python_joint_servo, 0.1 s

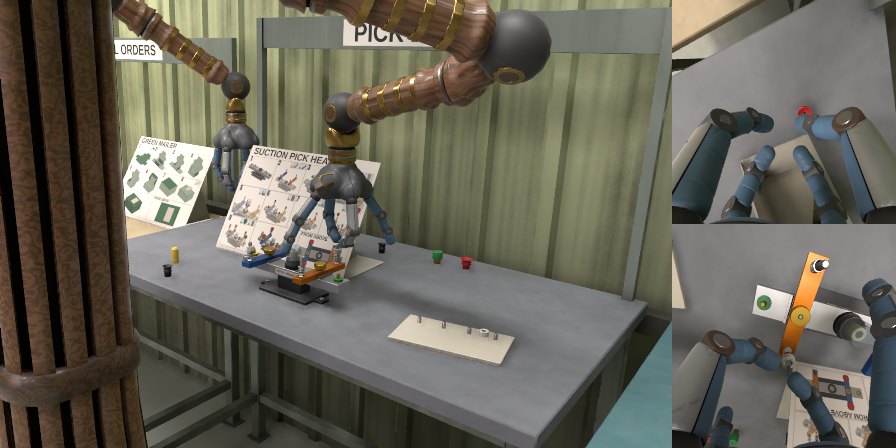R joints 50 77 -120 126 61 -74 23, 475 -160 117, 0 0 -100, 50 87 0, 19, tips 0 -19 163, 122 0 174, 0 20 163, -121 0 174. L joints 52 94 -125 92 93 -55 -121, 686 396 138, 0 0 -100, 93 36 0, 42, tips 0 31 179, 31 0 178, 0 -30 179, -30 0 179. Torso joints 532. Base. Camera -524 -940 507, 76 60 -26, 63 -78 3
right.servo_j([0.868, 1.348, -2.092, 2.191, 1.064, -1.298, 0.402])
right.gripper.move(0.019)
right.move_thumb(0.000, -0.019, 0.163)
right.move_index(0.122, 0.000, 0.174)
right.move_middle(0.000, 0.020, 0.163)
right.move_ring(-0.121, 0.000, 0.174)
left.servo_j([0.899, 1.638, -2.174, 1.598, 1.629, -0.968, -2.109])
left.gripper.move(0.042)
left.move_thumb(0.000, 0.031, 0.179)
left.move_index(0.031, 0.000, 0.178)
left.move_middle(0.000, -0.030, 0.179)
left.move_ring(-0.030, 0.000, 0.179)
torso.move(0.532)
base.move(0.000, 0.000, 0.000)

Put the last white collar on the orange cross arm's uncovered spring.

right.servo_j([0.949, 1.385, -2.094, 2.215, 1.085, -1.284, 0.382])
right.gripper.move(0.026)
right.move_thumb(0.000, -0.023, 0.163)
right.move_index(0.138, 0.000, 0.163)
right.move_middle(0.000, 0.023, 0.163)
right.move_ring(-0.138, 0.000, 0.164)
left.servo_j([0.900, 1.639, -2.174, 1.599, 1.629, -0.968, -2.107])
left.move_thumb(0.000, 0.032, 0.179)
left.move_index(0.031, -0.001, 0.179)
left.move_middle(-0.001, -0.031, 0.179)
